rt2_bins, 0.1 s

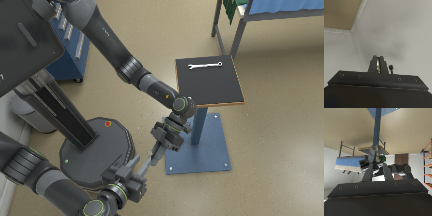R 554 60 195, -22 84 -50, -93 -34 -15, 28. L 558 92 130, 8 -87 -48, 91 -13 39, 8. Camera 751 -19 824, -38 35 -86, 74 67 -5

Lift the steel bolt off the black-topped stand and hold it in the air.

0 128 128 128 128 128 128 189 128 128 128 128 128 128 255
